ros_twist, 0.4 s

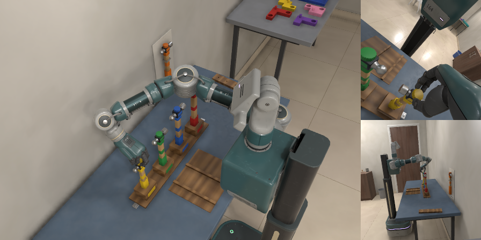R 452 125 243, -2 -1 -100, -100 -6 2, 19, tips 15 29 124, 24 62 125, 6 63 125, -10 43 56, -22 41 51. Base. Camera -132 639 1304, 40 -54 -74, -83 -55 -4

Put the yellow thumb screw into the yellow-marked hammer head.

twist: {linear: {x: 0.000, y: -0.005, z: 0.000}, angular: {x: 0.01, y: -0.01, z: -1.72}}
gripper: {position: 0.004}
thumb: {thumb_x: 0.000, thumb_y: 0.000, thumb_z: 0.000}
index: {index_x: 0.000, index_y: 0.000, index_z: 0.000}
middle: {middle_x: 0.000, middle_y: 0.000, middle_z: 0.000}
ring: {ring_x: 0.000, ring_y: 0.000, ring_z: 0.000}
little: {little_x: 0.000, little_y: 0.000, little_z: 0.000}
cmd_vel: {linear: {x: 0.000, y: 0.000}, angular: {z: 0.000}}
